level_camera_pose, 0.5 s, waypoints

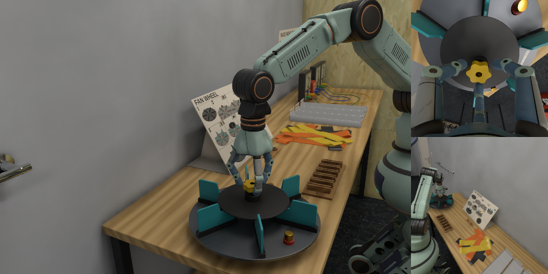R 98 399 744, -1 100 -1, 91 1 -41, 53, tips 0 -35 146, 30 17 146, -30 17 146. Base. Camera 529, -2 34 94, 100 6 0
R525600436499600499591501459053t500500500i500500500m500500500 B500500500

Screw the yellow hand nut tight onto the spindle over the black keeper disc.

R524600436499600500597501524042t500503501i493496500m505496501
